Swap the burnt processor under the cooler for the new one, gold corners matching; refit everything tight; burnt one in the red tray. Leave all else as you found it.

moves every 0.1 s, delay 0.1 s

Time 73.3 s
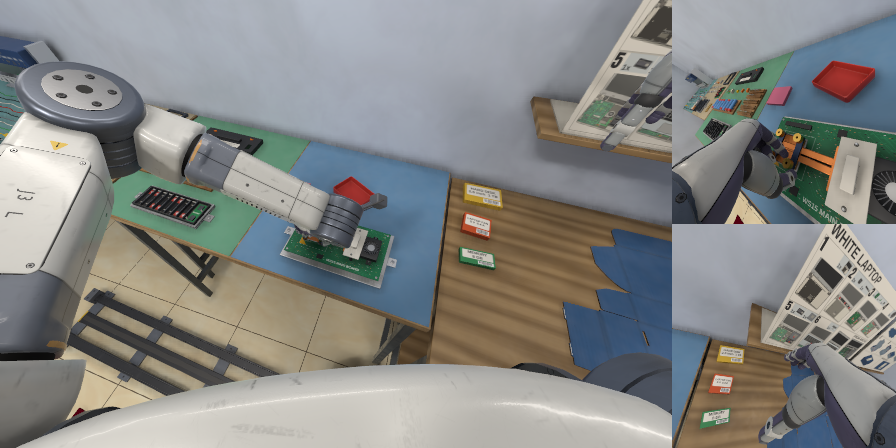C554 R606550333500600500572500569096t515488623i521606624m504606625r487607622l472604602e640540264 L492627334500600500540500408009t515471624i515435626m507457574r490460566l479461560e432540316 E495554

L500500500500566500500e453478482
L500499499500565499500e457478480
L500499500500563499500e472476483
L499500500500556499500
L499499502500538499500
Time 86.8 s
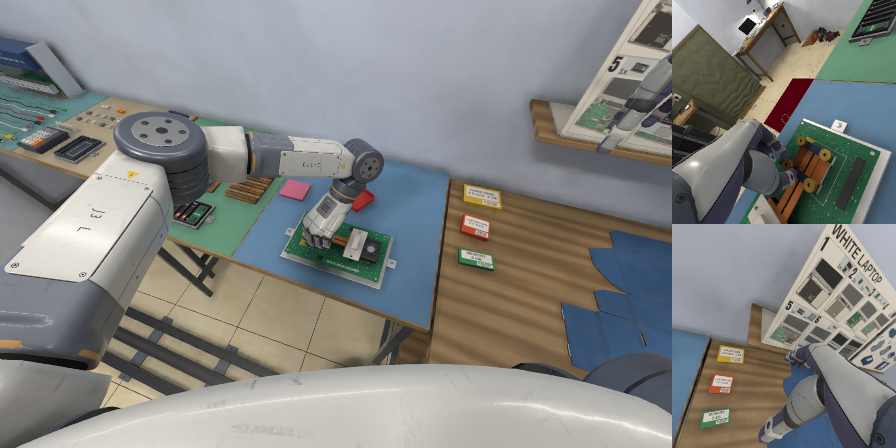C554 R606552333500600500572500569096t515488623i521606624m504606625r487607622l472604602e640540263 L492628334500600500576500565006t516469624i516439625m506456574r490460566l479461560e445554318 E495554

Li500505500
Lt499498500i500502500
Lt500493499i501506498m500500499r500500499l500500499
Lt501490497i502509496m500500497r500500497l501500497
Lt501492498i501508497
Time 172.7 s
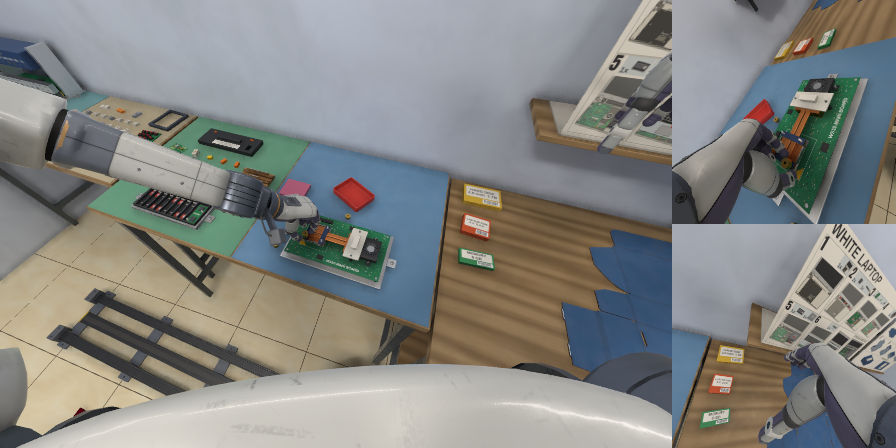C554 R606552333500600500573500569096t515488623i521606624m504606625r487607622l472604602e640540263 L482628338500600500417500445010t515471624i516435625m506456574r490460566l478461559e406523303 E495554

L500499501500508500500e512491502
L500500500500503499500e502499500
Le501500500
hold
hold
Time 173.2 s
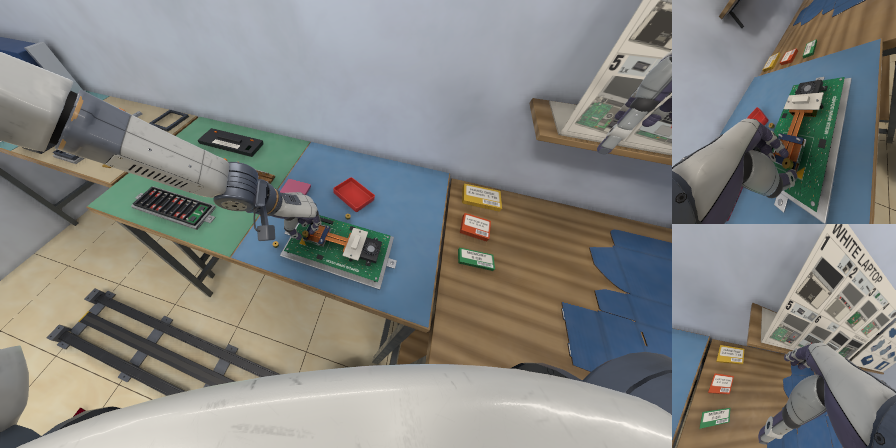C554 R606552333500600500573500569096t515488623i521606624m504606625r487607622l472604602e640540263 L482628338500600500410500456010t515471624i516435625m506456574r490460566l478461559e411518304 E495554

hold
L501498500t500501500
L500494500e500495498
L500489500e498493496
L500486500e491496494
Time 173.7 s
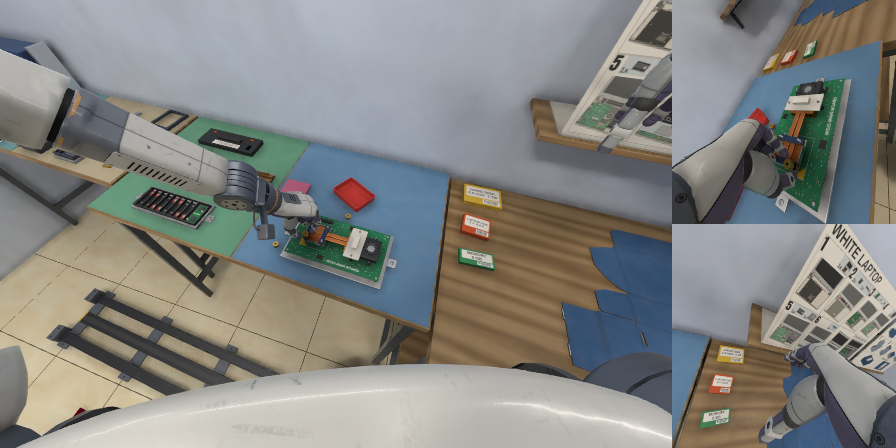C554 R606552333500600500572500569096t515488623i521606624m504606625r487607622l472604602e640540263 L482627338500600500410500456011t515472624i516435625m506456574r490460566l478461559e411518304 E495554

L500488500e487501494
L500491500e487505495
Le492504497
hold
hold
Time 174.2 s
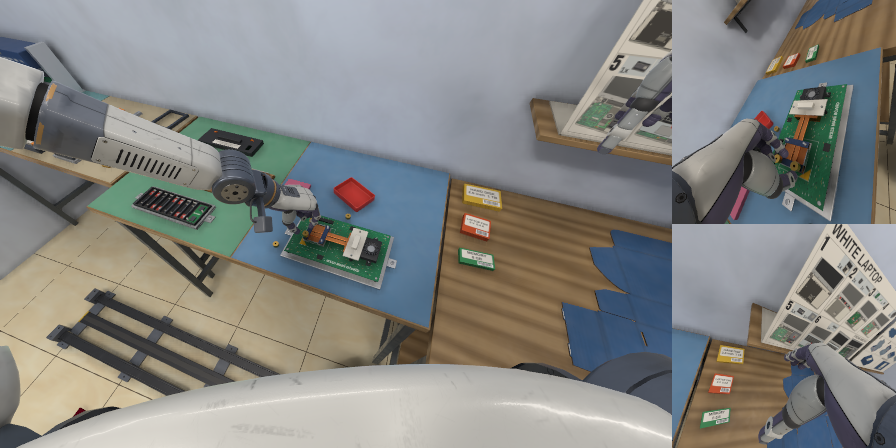C554 R606551333500600500573500569096t515488623i521606624m504606625r487607622l472604602e640540263 L482622338500600500410500456011t515472624i516435625m506456574r490460566l478461559e407517301 E495554

hold
Le492506499
Le481520498
Le473531496
Le470539494
Le473540493
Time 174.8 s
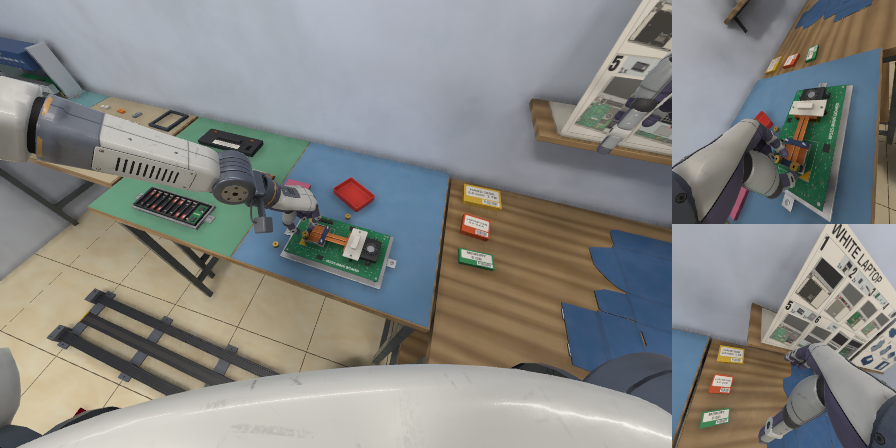C554 R606552333500600500572500569096t515488623i521606624m504606625r487607622l472604602e640540263 L482622338500600500410500456011t515472624i516435625m506456574r490460566l478461559e401524301 E495554

Le477542493
Le480541492
Le484541492
Le487540492
Le490542491
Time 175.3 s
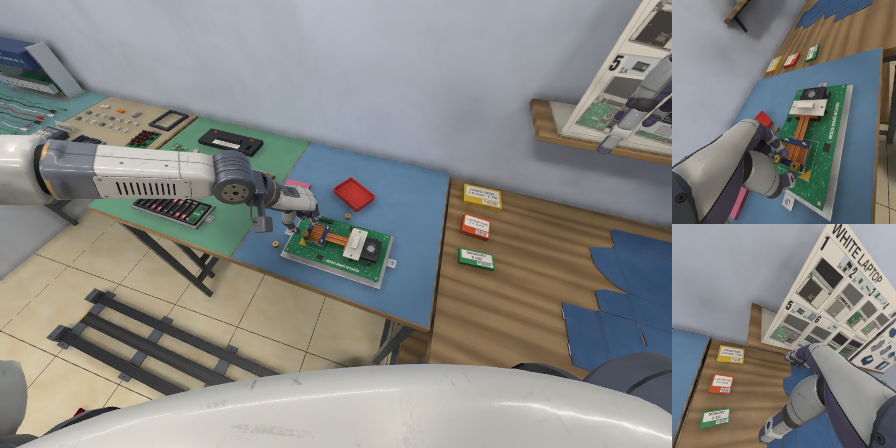C554 R606552333500600500573500569096t515488623i521606624m504606625r487607622l472604602e640540263 L482622338500600500410500456011t515472624i516435625m506456574r490460566l478461559e390544297 E495554

Le493542491
Le496540491
Le498539491
L500500500e501539491
Le503539490
